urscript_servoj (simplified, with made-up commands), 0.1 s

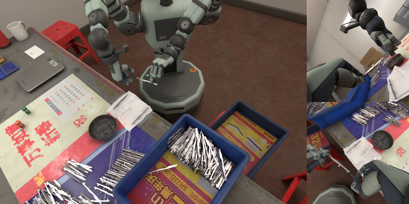R joints 161 18 12 94 14 -62 36, 478 -180 800, -36 61 -70, 63 -39 -67, 0, tips 15 35 91, 16 44 92, 6 38 54, -9 35 49. L joints 149 3 44 114 10 44 -16, 537 -98 819, 63 -40 -66, -56 36 -75, 0, tips 13 -33 105, 14 -45 106, 5 -38 52, -9 -36 47. Torso joints 371. Camera 1034 -54 1348, -60 -7 -80, 4 99 -12
right: servoj([2.8106, 0.3130, 0.2109, 1.6433, 0.2395, -1.0886, 0.6336])
right: rq_move(255)
right: set_thumb([0.015, 0.035, 0.091])
right: set_index([0.016, 0.044, 0.092])
right: set_middle([0.006, 0.038, 0.054])
right: set_ring([-0.009, 0.035, 0.049])
left: servoj([2.5968, 0.0512, 0.7666, 1.9951, 0.1760, 0.7703, -0.2794])
left: rq_move(255)
left: set_thumb([0.013, -0.033, 0.105])
left: set_index([0.014, -0.045, 0.106])
left: set_middle([0.005, -0.038, 0.052])
left: set_ring([-0.009, -0.036, 0.047])
set_torso([0.371])

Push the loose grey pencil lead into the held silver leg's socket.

right: servoj([2.8061, 0.3093, 0.2147, 1.6368, 0.2386, -1.0915, 0.6349])
right: set_thumb([0.016, 0.039, 0.088])
right: set_index([0.017, 0.040, 0.090])
left: servoj([2.5969, 0.0509, 0.7671, 1.9951, 0.1769, 0.7704, -0.2787])
left: set_thumb([0.015, -0.043, 0.102])
left: set_index([0.016, -0.035, 0.102])
